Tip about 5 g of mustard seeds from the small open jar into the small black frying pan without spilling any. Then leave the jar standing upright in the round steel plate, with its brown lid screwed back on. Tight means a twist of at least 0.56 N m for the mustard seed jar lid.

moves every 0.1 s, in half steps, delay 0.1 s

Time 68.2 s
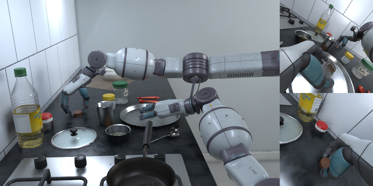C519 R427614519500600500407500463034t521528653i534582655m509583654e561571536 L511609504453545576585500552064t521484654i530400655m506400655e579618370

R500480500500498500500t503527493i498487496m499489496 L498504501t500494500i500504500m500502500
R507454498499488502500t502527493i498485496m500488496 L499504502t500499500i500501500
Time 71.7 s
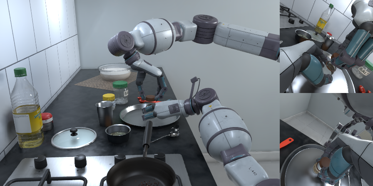C519 R510594507500600500600500503032t521529653i534582655m509582654e574530561 L510610504453545576585500552036t522472653i530415654m506416654e580618370

R501514498t502516497i498491498m500493498
R499516498t502514497i499492498m500494498
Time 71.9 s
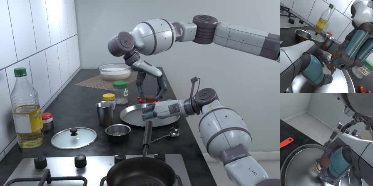C519 R510595507500600500600500503033t521529653i534582655m509582654e574531561 L510610504453545576585500552036t522472653i530415654m506416654e580618370

R499520498t501513497i499493498m500495498
R500522500t501511498
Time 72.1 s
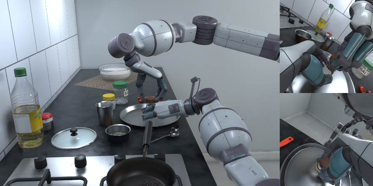C519 R510597506500600500600500502033t522529653i534582655m509582654e573532561 L510610504453545576585500552036t522472653i530415654m506416654e580618370

R500520500t501511498i499494499m500496499
R500520500500502500500t501511498e498504499
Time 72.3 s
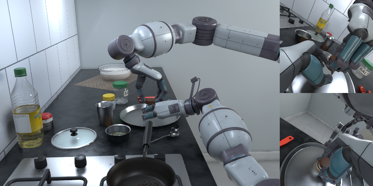C519 R510598506500600500600500503033t521528653i534581654m509581653e573533561 L511610504453545576585500552036t521472653i530415654m506416654e580618370

R498518499500520500500m500498500e504502507
R498516501500542500500t501511498i499495499e511504520
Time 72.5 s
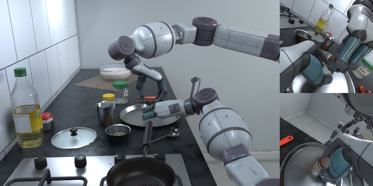C519 R510600506500600500600500498034t522528653i534583655m509582654e573533561 L511610504453545576585500552036t522471653i530415654m506416654e580618370

R498504501499566502500e520508537
R499502502498582501500t500509499e530508553
